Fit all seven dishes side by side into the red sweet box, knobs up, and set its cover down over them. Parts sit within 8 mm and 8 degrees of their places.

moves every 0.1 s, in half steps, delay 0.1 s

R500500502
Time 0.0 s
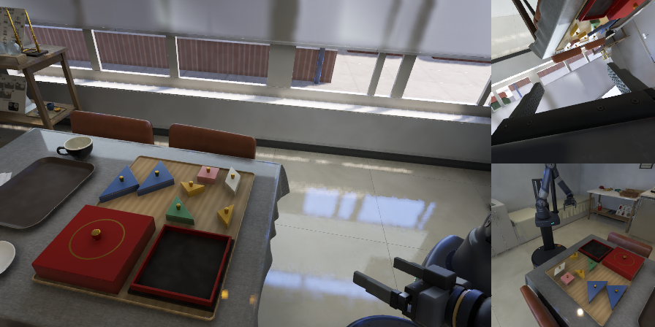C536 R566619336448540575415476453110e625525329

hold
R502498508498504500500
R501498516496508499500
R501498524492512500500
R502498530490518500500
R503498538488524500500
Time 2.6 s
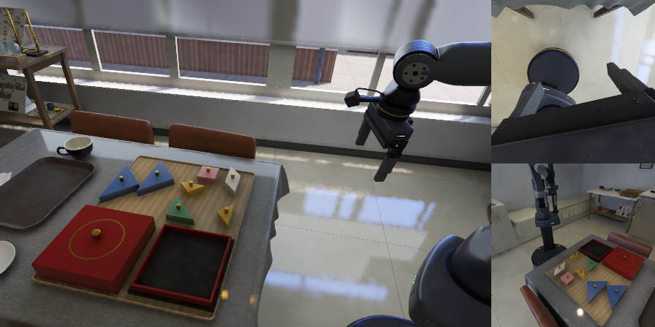C536 R575597394496599513491486599110e653518355

R510450543491530528500
R511454539494526523500
R511456535496522521500
R510460531498520521500
R511466526499516516500
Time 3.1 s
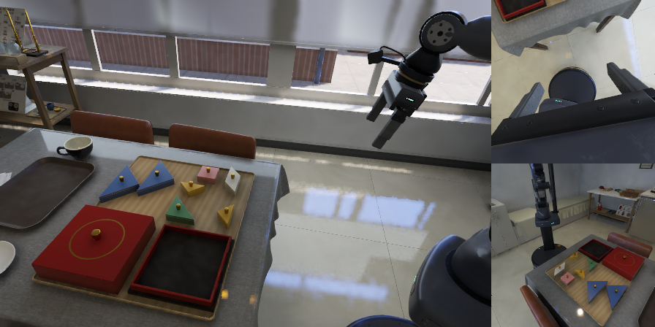C536 R577584404475596509519496598110e659519348

R510472520498512513500
R507480515500510510500
R504486509499506506500
hold
hold
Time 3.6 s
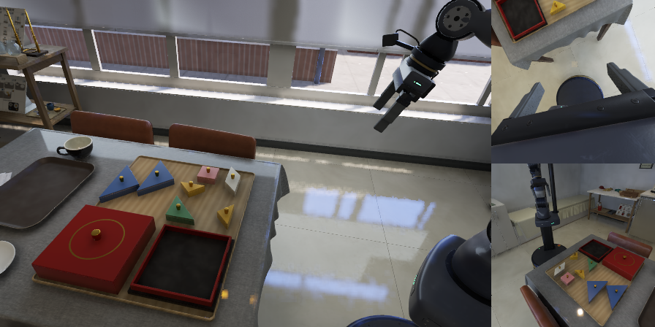C536 R579577409464593511530500595110e661519344

R500500502
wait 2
B502499502
B509497508
R500500502500502500500 B518494516
R499502504 B528490524
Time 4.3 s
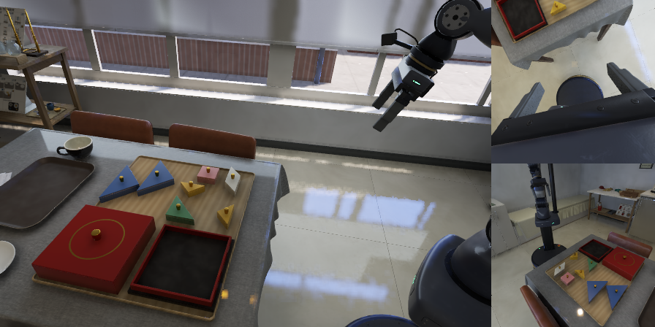C536 R578577410464593511529500596110e660519346

R499502504500500500500 B536487531
B544485538
B550484544
R498500502 B556482549
B561480552
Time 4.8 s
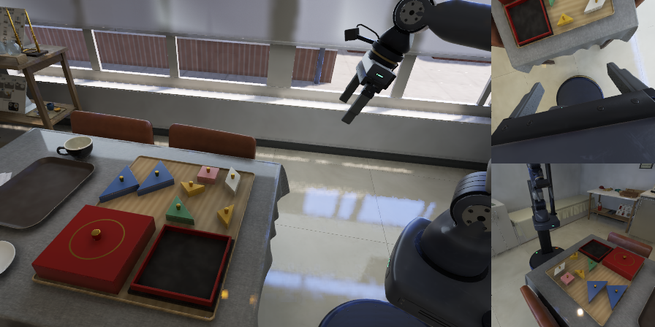C536 R559577418463593507518500598110e649519365

B564479555
B564480556
B563480555
B562480554
B560481552
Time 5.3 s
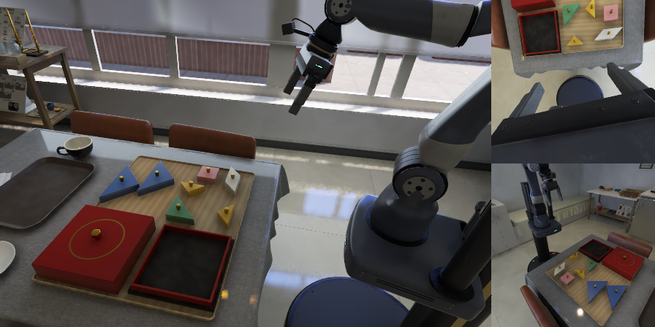C536 R527577426463593499497500600110e626519392

B555483548
B548484542
B539486534
B532489528
B523492520
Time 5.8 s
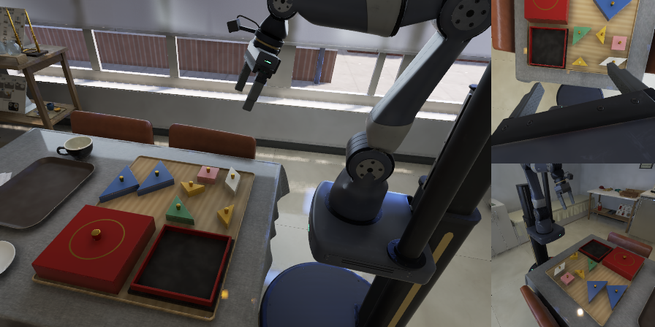C536 R499577428464593493480500598110e603519411

B514495512
hold
hold
hold
hold
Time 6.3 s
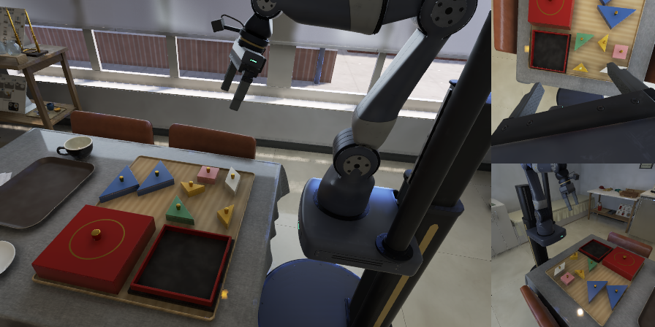C536 R493577427464593491476500597110e597519415

hold
hold
R500508502e500508500
R500520502e500520500
R500530500e500532500
R500540500e500538500
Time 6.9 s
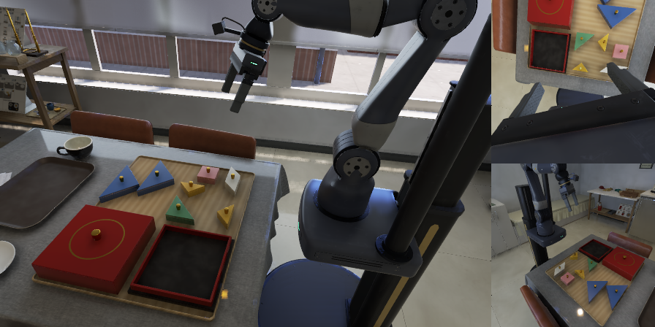C536 R493579427464593491476500597110e597521415

R500550500e500540500
R500550502e500540500
R500542502e500540500
R500540502e500542500
R500540500e500542500
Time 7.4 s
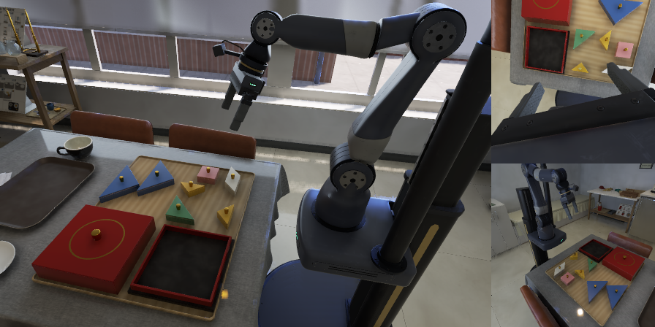C536 R493592427464593491476500597110e597532415

R500540500e500542500
R500540500e500540500
R500538502e500540500
R500540502e500540500
R500540502e500542500
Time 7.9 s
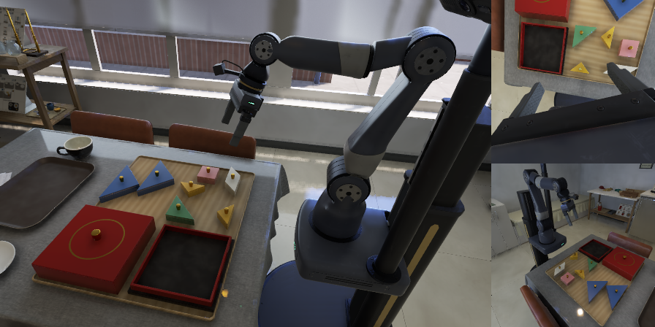C536 R493602427464593491476500597110e597543415

R500542500e500542500
R500540500e500540500
R500540500e500540500
R500538502e500540500
R500536502e500540500
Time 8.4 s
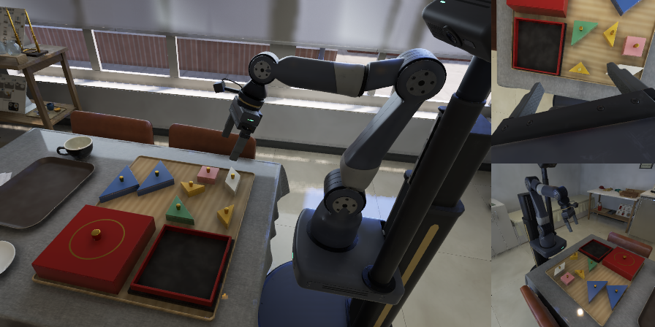C536 R493613427464593491476500597110e597555415

R500530502e500540500
R500520500e500534500
hold
hold
hold
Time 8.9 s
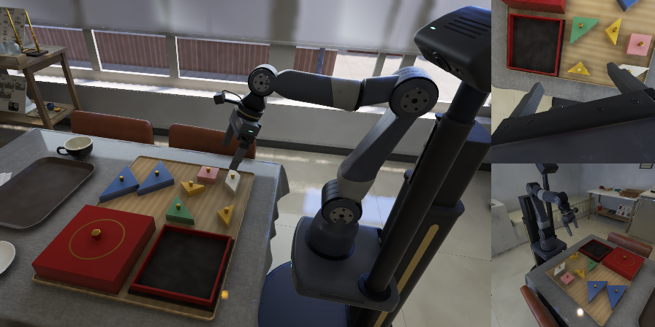C536 R493621427464593491476500597110e597563415

hold
hold
R487508507500502500460
R472514512500502502460
R452522517500504502460
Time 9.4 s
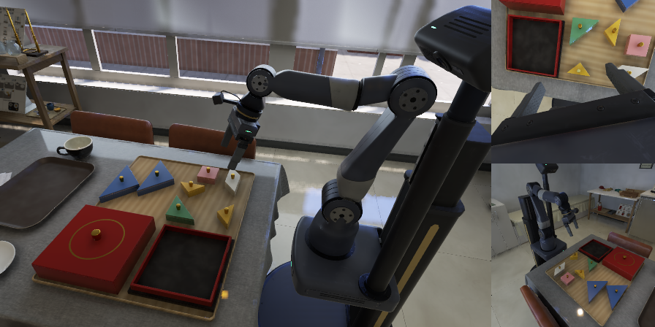C536 R492621428464593491477500597106e596563415

R437530524500506502500
R422538529498508502500
R413542533499510504500
R409542534501510504500
R411542533501510504500
